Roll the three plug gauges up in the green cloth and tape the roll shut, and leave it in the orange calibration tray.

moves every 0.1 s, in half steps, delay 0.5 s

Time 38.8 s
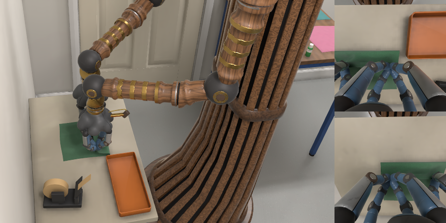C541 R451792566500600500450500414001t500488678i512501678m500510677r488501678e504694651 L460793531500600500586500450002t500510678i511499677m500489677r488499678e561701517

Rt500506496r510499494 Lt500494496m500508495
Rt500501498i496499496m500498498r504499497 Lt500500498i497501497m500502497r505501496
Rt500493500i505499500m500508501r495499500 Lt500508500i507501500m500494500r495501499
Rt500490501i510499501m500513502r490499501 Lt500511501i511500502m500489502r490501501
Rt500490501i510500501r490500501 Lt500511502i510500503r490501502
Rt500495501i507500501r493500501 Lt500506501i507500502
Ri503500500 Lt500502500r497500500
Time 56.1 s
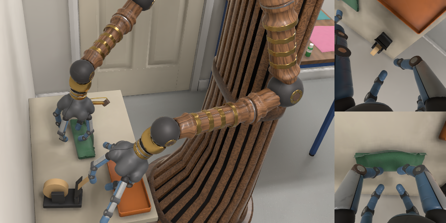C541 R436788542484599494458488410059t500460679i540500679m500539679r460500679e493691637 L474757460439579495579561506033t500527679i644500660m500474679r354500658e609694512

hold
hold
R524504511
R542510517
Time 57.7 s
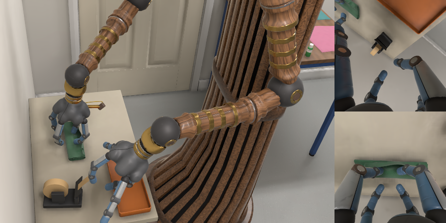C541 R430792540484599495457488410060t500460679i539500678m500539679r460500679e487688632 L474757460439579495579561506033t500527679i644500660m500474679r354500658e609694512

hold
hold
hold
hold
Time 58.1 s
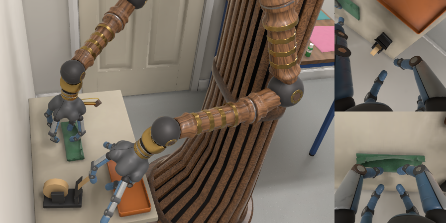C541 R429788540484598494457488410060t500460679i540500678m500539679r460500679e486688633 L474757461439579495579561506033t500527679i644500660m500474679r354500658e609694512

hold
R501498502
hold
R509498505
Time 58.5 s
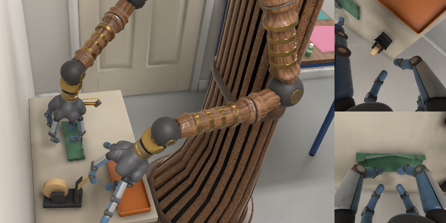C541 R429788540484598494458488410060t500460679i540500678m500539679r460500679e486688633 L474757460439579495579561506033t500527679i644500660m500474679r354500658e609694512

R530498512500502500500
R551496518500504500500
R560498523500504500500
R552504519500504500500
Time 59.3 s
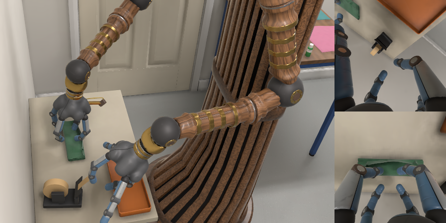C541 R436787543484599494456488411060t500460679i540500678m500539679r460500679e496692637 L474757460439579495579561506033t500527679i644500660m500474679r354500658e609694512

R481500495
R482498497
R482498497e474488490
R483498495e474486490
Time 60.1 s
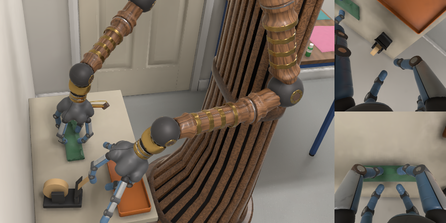C541 R435791542484599495455488412060t500460679i540500678m500539679r460500679e493691634 L474757460439579495579561506033t500527679i644500660m500474679r354500658e609694512

hold
hold
R492498499
R482500497
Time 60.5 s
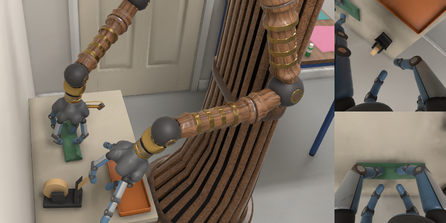C541 R431792541484599495455488412059t500460679i540500678m500539679r460500679e488689632 L474757460439579495579561506033t500527679i644500660m500474679r354500658e609694512

R478500495
R479498494
R478500495
R479498494
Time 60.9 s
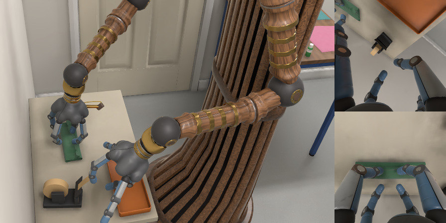C541 R431791541484599495455488412059t500460679i540500678m500539679r460500679e488689632 L474757460439579495579561506033t500527679i644500660m500474679r354500658e609694512

R482492497
R485486497
R490474500
R497464500
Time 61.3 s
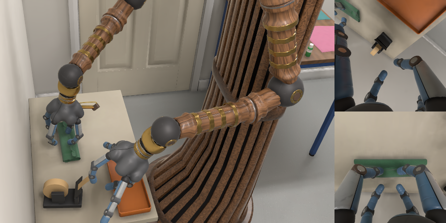C541 R426791539484599495455488412059t500461679i540500678m500539679r460500679e484686628 L474757460439579495579561506033t500527679i644500660m500474679r354500658e609694512

R501474502
hold
hold
hold
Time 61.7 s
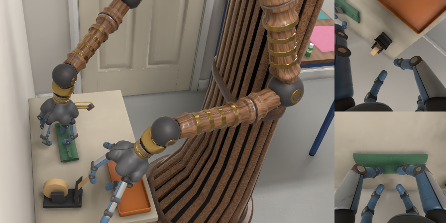C541 R422790538484599495455488412059t500460679i540500678m500539679r460500679e481685628 L474757460439579495579561506033t500527679i644500660m500474679r354500658e609694512

R501474504
R499452514t500498500i503500501m500503500r497500500e493498523
R492458548500500497500t500492500i508500501m500509500r492500500
R486478584502500493500t500487500i513500500m500514500r487500500
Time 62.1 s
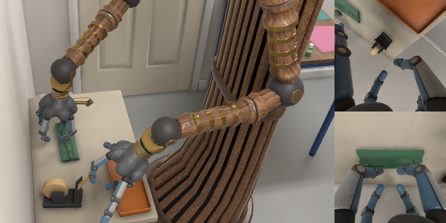C541 R422785538484599495455488412059t500460679i540500678m500539679r460500679e481685629 L474757460439579495579561506033t500527679i644500660m500474679r354500658e609694512

R483494602504498492500t500484500i516500500m500517500r483500500
R480500609504498492500i512500500e514502558 L501498507
R482504610504500492500e511500558 L496502521
R480502609504500492500 L493506539
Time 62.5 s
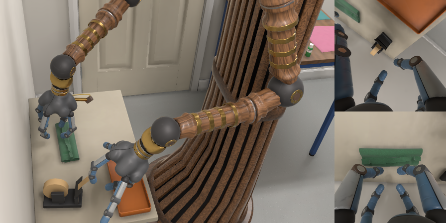C541 R421779540484599495455488412062t500459679i541500679m500541679r459500679e482685635 L474757460439579495579561506033t500527679i644500660m500474679r354500658e609694512

R480502609502498490500 L491508552
R480502609504498489500 L489508556
R480502609505500491500e500488547 L491508552
R482502605504500492500e498486545 L493506542
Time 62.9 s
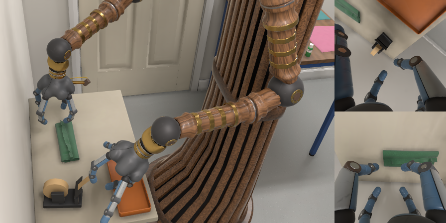C541 R417778562489599496455492411096t500442679i557500679m500558679r442500679e487687648 L474757461439579495579561506033t500527679i644500660m500474679r354500658e610694512

R486500587502498493500 L496502524
R491500562503498495500 L500500510
R495500532503500497500
hold
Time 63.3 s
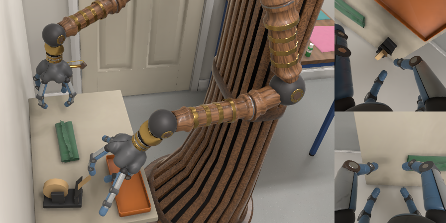C541 R413779585495600498456496410098t500441679i558500679m500559679r441500679e489686659 L471759472439579495579561506033t500527679i644500660m500474679r354500658e611693514

hold
hold
hold
hold
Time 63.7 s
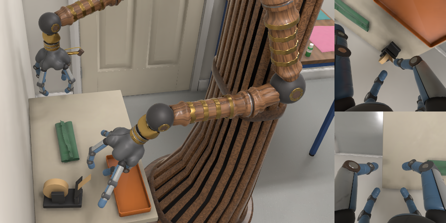C541 R410779602500600500457500410098t500441679i558500679m500559679r441500679e490684665 L470760477439579495579561506033t500527679i644500660m500474679r354500658e611693514

L502498499
R503498500 L503500497
L503500497
hold
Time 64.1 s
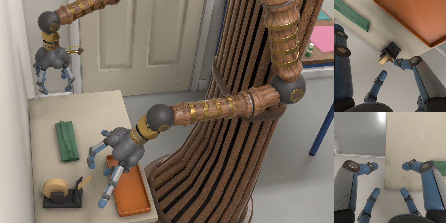C541 R409779603500600500456500410098t500441679i558500679m500559679r441500679e490684665 L470760477439579495579561506033t500527679i644500660m500474679r354500658e611693514

hold
hold
L492514499t500495500i502500498m500505500
L480528498500498500500
L476534496t500495500m500505500
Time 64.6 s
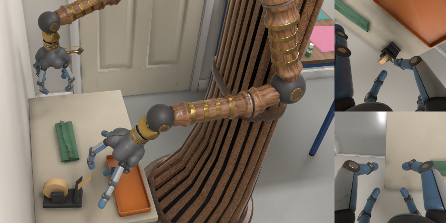C541 R410779603500600500456500410098t500441679i558500679m500559679r441500679e490684665 L470760476439579495579561506033t500527679i644500660m500474679r354500658e611693514

L476532496t500498499m500502499
L480528498t500496498i501500499m500506497r504500504
L484520500t500499500i503500497m500501500r499500500
L489518499t500497499i502500499m500504498r503500502
L489516499i499500501m500503499r504500504
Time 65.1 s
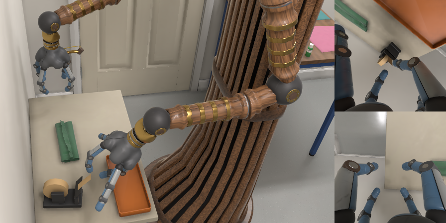C541 R410779603500600500456500410098t500441679i558500679m500559679r441500679e490684665 L467765476439579495579561507024t500522679i643500661m500478679r354500658e607695514

Li496500503r506500505
L500502500i494500505r504500503
Lt500499500i494500504m500501500
Lt500498502i507500494m500500503r492500493
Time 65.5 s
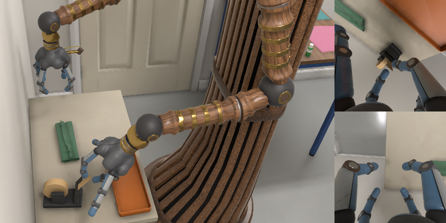C541 R409779603500600500456500410098t500441679i558500679m500559679r441500679e490684665 L463770476439579495579561507019t500520678i642500661m500481678r355500659e603696514

hold
Lt500497501m500502501
Lt500495500m500505500
Lt500495500m500505500
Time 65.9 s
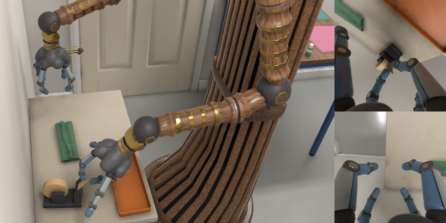C541 R410779603500600500456500410098t500441679i558500679m500559679r441500679e490684665 L461772475439579495579561507013t500517677i638500664m500484676r363500665e601697514

Lt500495500m500505500
Lt500495500m500506500
Lt500499499m500502499
Lt500495497i498500501m500507496r503500503
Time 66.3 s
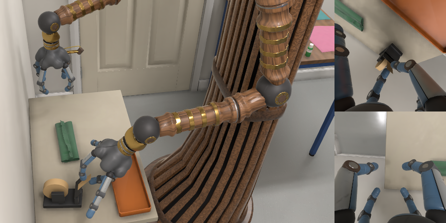C541 R410779603500600500456500410098t500441679i558500679m500559679r441500679e490684665 L461772475439579495579561507008t500514679i646500658m500486679r355500658e601697514

Lt500494497i495500505m500508496r508500506
Li492500506m500508496
Li492500506r508500506
Li492500506r508500505
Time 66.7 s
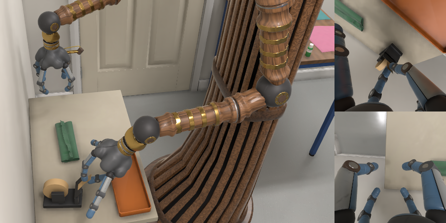C541 R410779603500600500456500410098t500441679i558500679m500559679r441500679e490684665 L461772475439579495579561507000t500509680i646500658m500490680r354500658e601697514

L497498500499500493500i492500505r507500505
L492494499502500477500i492500505r507500505
L486490499503500466500i494500504r505500504
L485490497502500462500
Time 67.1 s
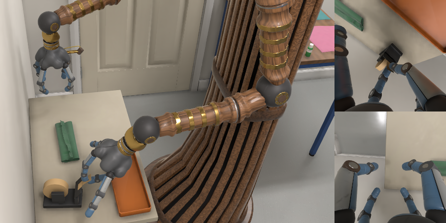C541 R410779603500600500456500410098t500441679i558500679m500559679r441500679e490684665 L461772475439579495579561507000t500509679i638500664m500490680r363500664e601697514

L485492497502500462500
L486492499504500461500i499500501r501500500
L486492499504500461500r500500499
L485494497504500461500r501500500
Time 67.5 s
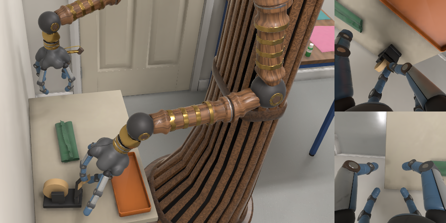C541 R410779603500600500456500410098t500441679i558500679m500559679r441500679e490684665 L460771475451587496587549507000t500509680i629500670m500490680r371500670e593699513

L483496498503500459500i499500500
L482496497501500460500
L480496498502500465500
L480496498503500472500
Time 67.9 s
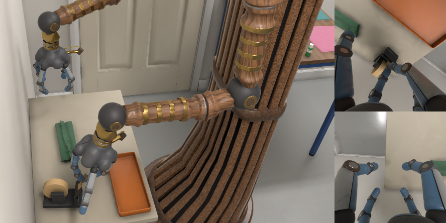C541 R409779603500600500456500410098t500441679i558500679m500559679r441500679e490684665 L458771475477597498597523508000t500509680i627500671m500491680r374500672e572701513

L480494498501500479500
L483494498500500484500
L483494498500500490500
L486494499501500494500
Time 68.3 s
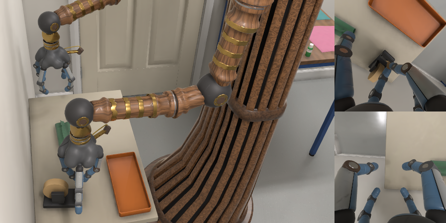C541 R409779603500600500456500410098t500441679i558500679m500559679r441500679e490684665 L454770475504600500600496509000t500509680i626500672m500491679r374500672e550699512

L489494499502500496500
L489494499500500497500
L489492499500500497500
L497488500
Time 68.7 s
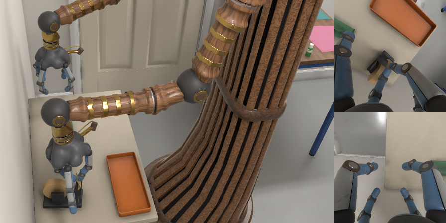C541 R409779603500600500456500410098t500441679i558500679m500559679r441500679e490684665 L451770474516599501598484509000t500509680i626500672m500491679r374500672e537696511

L502480499500500503500
L504470499498500510500
L505460503497500518500
L502450509497500525500
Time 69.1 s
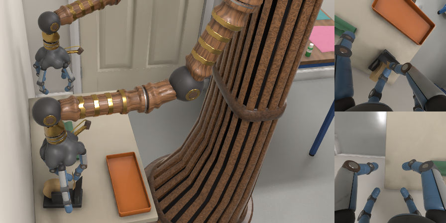C541 R410779603500600500456500410098t500441679i558500679m500559679r441500679e490684665 L448769474519598502598481509000t500509680i626500672m500491679r374500672e532695511

L495456525498496523500
L484474550499492514500
L473492568501490507500
L468498575501490502500
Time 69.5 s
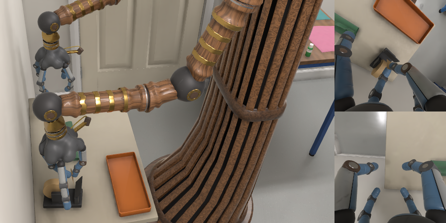C541 R409779603500600500456500410098t500441679i558500679m500559679r441500679e490684665 L447762474512599501599488509000t500509680i626500672m500491679r374500672e537696512

L468500578500490500500
L469500579501490502500
L472500577501490502500
L472500577500490500500
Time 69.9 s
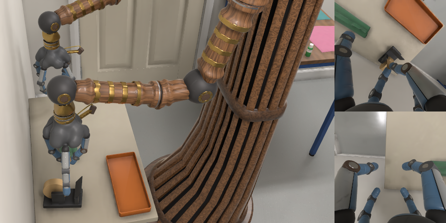C541 R410779603500600500456500410098t500441679i558500679m500559679r441500679e490684665 L444756484500600499599500514000t500509680i626500672m500491679r374500672e543698514

L470500577502490499500
L470500577503490500500
L470504574501490502500
L474514570501490502500
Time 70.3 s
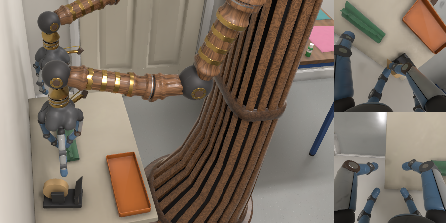C541 R409779603500600500456500410098t500441679i558500679m500559679r441500679e490684665 L436757502500600499598500522000t500509680i626500672m500491679r374500672e540697517

L477524563501494502500
L482534554501496502500
L487540544e481492521
L489544537
